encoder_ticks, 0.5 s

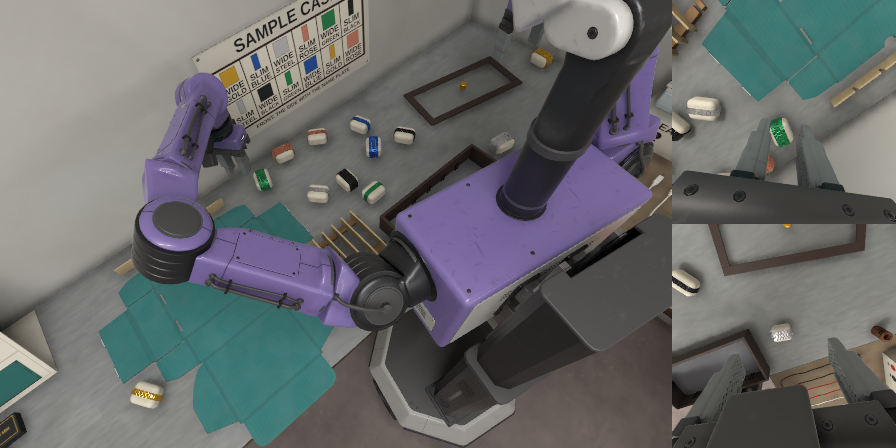R joints 170 -19 -31 111 47 -84 -13, 410 -355 269, 0 0 -100, 0 -100 0, 94. L joints 143 50 34 94 -30 -94 13, 520 336 179, 0 -1 -100, 64 76 -1, 30. Torso joints 655. Base. Camera -112 344 846, 48 -17 -86, -48 -87 -10
3978,1831,1692,3313,2586,1088,1898,94,3676,2613,2438,3120,1703,974,2201,30,655,0,0,2048

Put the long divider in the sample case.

3978,1831,1691,3311,2586,1086,1900,94,3564,2719,2461,2953,1625,952,1797,30,654,0,0,2048
